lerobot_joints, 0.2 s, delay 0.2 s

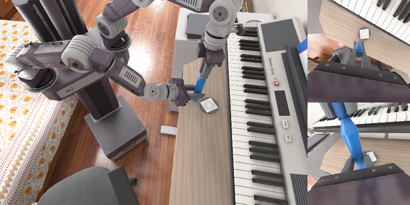R joints -40 64 68 105 30 55, 493 347 83, 25 85 -47, 96 -28 0, 32. L joints 19 38 55 0 87 -141, 491 339 216, 0 0 -100, 85 -53 0, 20. Torso joints 716. Camera 749 -58 762, -42 27 -87, 58 81 -3
{"right_j1.pos": -40.3, "right_j2.pos": 63.9, "right_j3.pos": 67.7, "right_j4.pos": 105.5, "right_j5.pos": 30.4, "right_j6.pos": 54.8, "right_grip.pos": 29, "left_j1.pos": 19.3, "left_j2.pos": 38.1, "left_j3.pos": 54.6, "left_j4.pos": 0.1, "left_j5.pos": 87.4, "left_j6.pos": -141.5, "left_grip.pos": 19, "t1.pos": 716.4}

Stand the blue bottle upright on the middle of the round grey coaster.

{"right_j1.pos": -39.9, "right_j2.pos": 64.0, "right_j3.pos": 67.3, "right_j4.pos": 104.2, "right_j5.pos": 31.3, "right_j6.pos": 55.5, "right_grip.pos": 21, "left_j1.pos": 19.1, "left_j2.pos": 37.7, "left_j3.pos": 55.6, "left_j4.pos": -0.1, "left_j5.pos": 86.8, "left_j6.pos": -142.3, "left_grip.pos": 37, "t1.pos": 716.4}
